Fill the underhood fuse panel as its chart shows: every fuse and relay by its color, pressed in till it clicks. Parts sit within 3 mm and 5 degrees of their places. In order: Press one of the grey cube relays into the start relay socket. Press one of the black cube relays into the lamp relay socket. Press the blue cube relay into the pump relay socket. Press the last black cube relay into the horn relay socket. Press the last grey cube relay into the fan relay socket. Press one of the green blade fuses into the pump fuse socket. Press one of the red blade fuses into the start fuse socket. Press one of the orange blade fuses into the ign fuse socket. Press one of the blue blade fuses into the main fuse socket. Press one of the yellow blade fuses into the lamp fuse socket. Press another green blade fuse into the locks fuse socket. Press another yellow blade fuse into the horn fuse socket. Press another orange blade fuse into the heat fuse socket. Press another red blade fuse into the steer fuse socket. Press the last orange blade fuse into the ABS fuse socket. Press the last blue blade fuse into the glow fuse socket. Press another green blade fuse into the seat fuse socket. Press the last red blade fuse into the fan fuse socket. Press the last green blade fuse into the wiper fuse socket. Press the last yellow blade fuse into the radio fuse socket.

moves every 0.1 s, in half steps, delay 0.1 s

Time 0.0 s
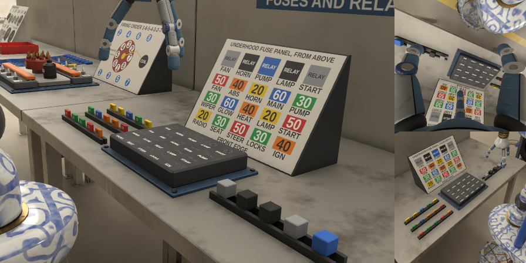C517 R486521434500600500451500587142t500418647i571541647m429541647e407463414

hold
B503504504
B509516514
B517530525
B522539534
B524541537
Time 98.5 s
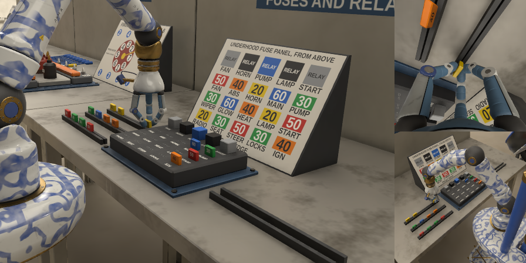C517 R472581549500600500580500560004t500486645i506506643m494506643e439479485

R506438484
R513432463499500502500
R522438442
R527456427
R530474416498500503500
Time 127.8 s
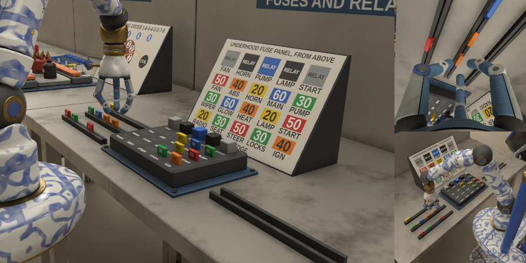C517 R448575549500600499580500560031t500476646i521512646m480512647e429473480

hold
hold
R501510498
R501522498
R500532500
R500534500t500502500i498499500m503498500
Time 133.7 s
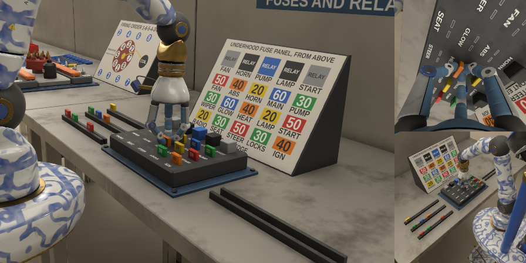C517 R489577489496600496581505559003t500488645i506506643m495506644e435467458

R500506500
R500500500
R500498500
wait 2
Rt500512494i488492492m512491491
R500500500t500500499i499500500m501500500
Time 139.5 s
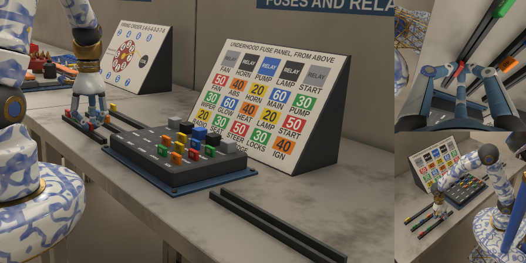C517 R433582537500600500580500560004t500487646i506506644m494506643e424469473

R511436488
R528432466
R547436445499500502500
R561454430498500503500i490487492m509488492
R567474422496500502500
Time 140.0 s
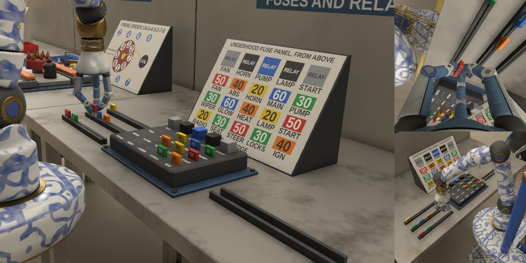C517 R441566529499600501580500560004t500487646i506506644m494506643e420464458

R570490417
R571498415496500502500
R573500416i491487491m508487492
R573500416
R571502415497500501500
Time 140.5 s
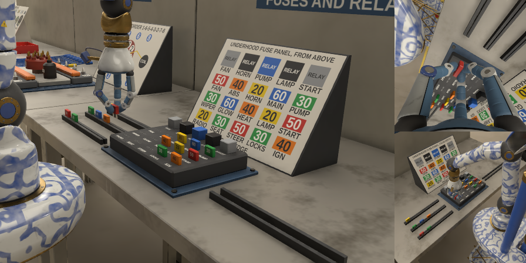C517 R459564507497600499580502560004t500486646i506506644m494506643e418463449

R571502415496500502500i492487492m508487493
R571506420
R563510427496500499500
R548518443496502499500
R532524463
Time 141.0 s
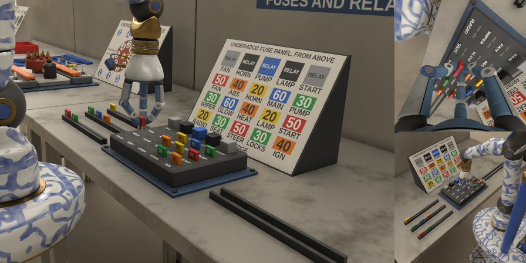C517 R477566486496600498580504560004t500486646i506505644m494505644e421463448

R517524482497500501500t500518490i493487492m507487493
R506516494
R501508498
R500504500
Ri494486493m506487493
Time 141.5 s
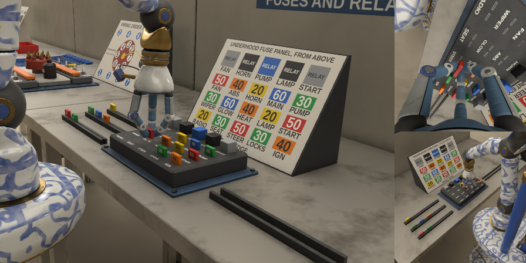C517 R480570483495600496580506559004t500486646i506505644m494505644e424464450

hold
hold
R500506500
R501514498
R501516498
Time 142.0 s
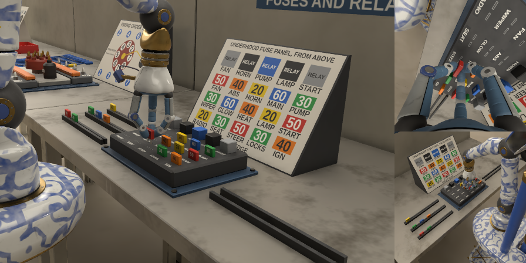C517 R480571483496600496580506559004t500486646i507505644m494505644e425464451

R500514500t500518489i495486493m505487494
R500514500
R500514500
hold
hold
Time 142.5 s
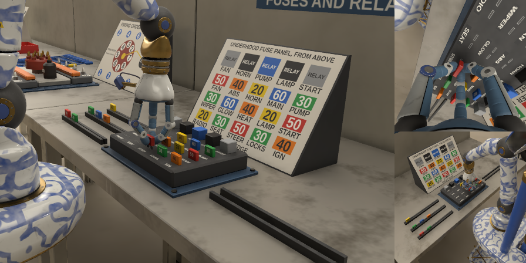C517 R480575483496600496581506559004t500486645i507505644m494505644e426464452

hold
R498512499t500528481i488482488m511483488
R500518500t500530480i487481487m513482487
R500522500t500526483i487481486
R498524499
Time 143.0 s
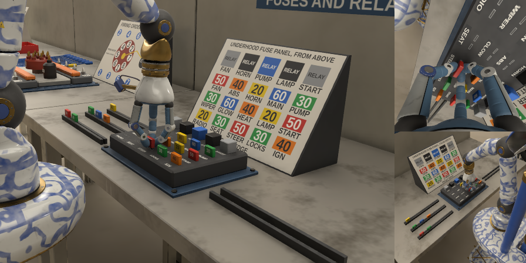C517 R480576483496600497581505559004t500487645i506505644m494505643e427465452

Rt500523487i478486481m521486482
hold
R500506500
R500498500
hold
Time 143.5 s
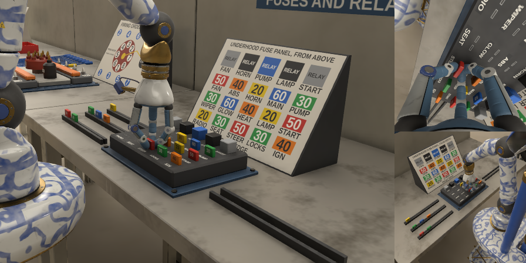C517 R480577483496600496580506559003t500487645i505506643m495506643e427465452

hold
Rt500517490i483488486m516488487
R502500501t500506497i494496496m506496496
Rt500499500i501500500m499500500
Rt500499500i501501500m499501500
R500502500t500499500i501501500m499501500
Rt500499500i502501500m498501500
R500498500t500494500i506503501m494503501
R500490500t500491501i510504502m491503502
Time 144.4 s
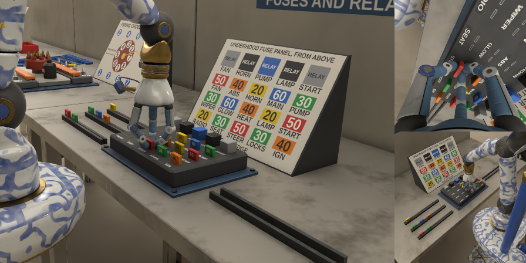C517 R480577483496600496581506559011t500483646i509508644m491508644e427465452

R500474500t500492501i510503502m490503502
R497460505t500497501i507502502m492502502
R486456529i504501501
R473462554
R463476574501500498500i502500500
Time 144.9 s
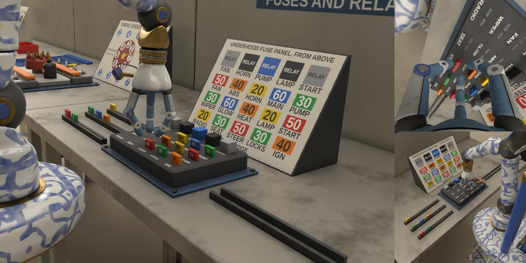C517 R476567491496600496581505559030t500476647i519512646m481511646e422464450

R456492584
R453498589i501500500
R454500590m499500500
R455500588503500499500
R455500588
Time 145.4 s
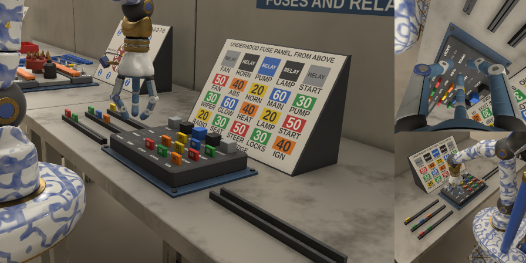C517 R464566514497600497581504559031t500476647i520511646m480511646e424465457

R454500587503498499500
R455500588504498498500
R454500590
R453500589
R454502587503500499500
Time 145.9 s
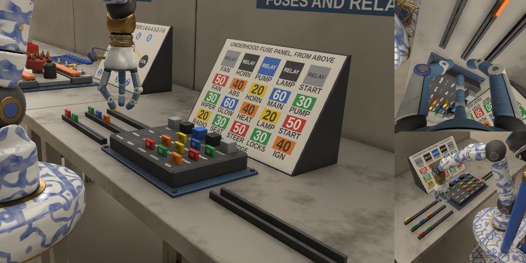C517 R452566536498600498580503560031t500476647i520511646m480511646e427468469

R455502588
R455508588503500499500
R457516582503500499500
R468526563504500498500
R480532540
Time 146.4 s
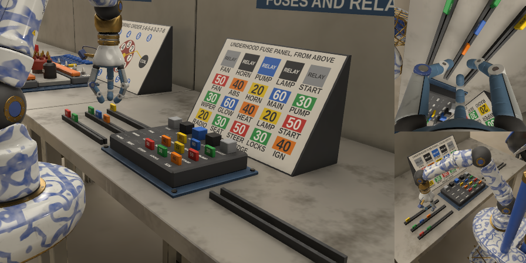C517 R441571558499600499580501560031t500477647i520511646m480511646e428475484

R489528519
R497520505503500499500
R500512500
hold
hold
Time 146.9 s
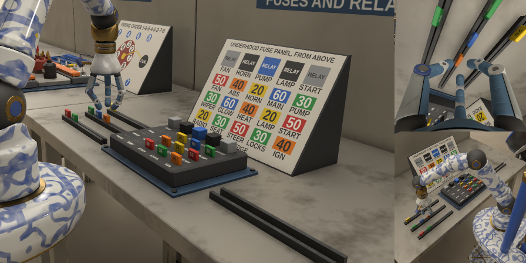C517 R440575560500600500580500560031t500476647i520511646m480511646e428477487

hold
hold
R501510498
R501522498
R500532500
R500534500t500503500i498499500m502499500
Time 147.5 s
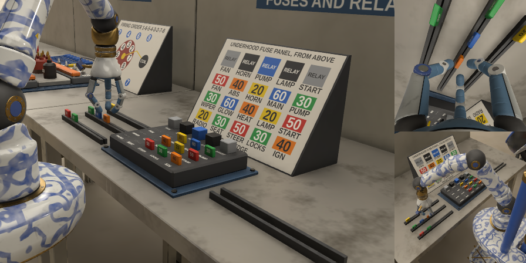C517 R440579560500600500580500560031t500476647i520511646m480511646e429478488

R500530500t500509500i493496500m507496500
R500522500t500512500i490494500m510495500
R500512500t500506500i492496500m508496500
R500506500t500505498i494496497m506496497
Rt500510494i488493492m511492492
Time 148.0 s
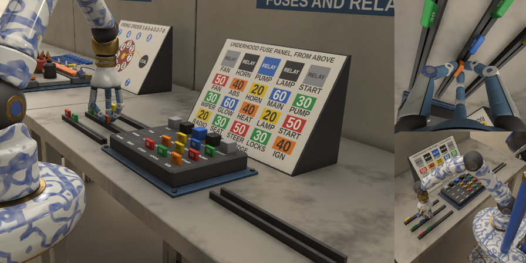C517 R440584560500600500580500560012t500486647i512508647m488508646e429480490

Rt500517490i482488487m517489487
Rm517489488
Rt500517491i488489491m513489491
Rm511489492
hold
